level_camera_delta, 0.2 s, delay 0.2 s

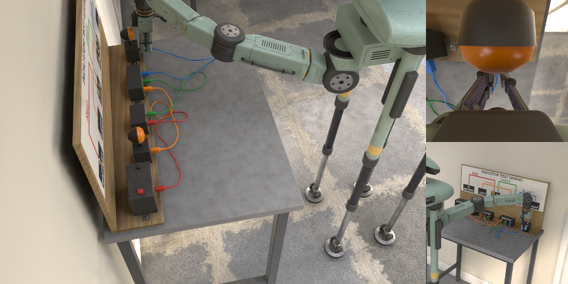R -292 1067 1332, -13 99 -3, -18 0 98, 12. Base. Camera 1963, -3 78 63, 100 3 0

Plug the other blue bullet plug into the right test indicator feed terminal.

R502501500500500502488 B500500500
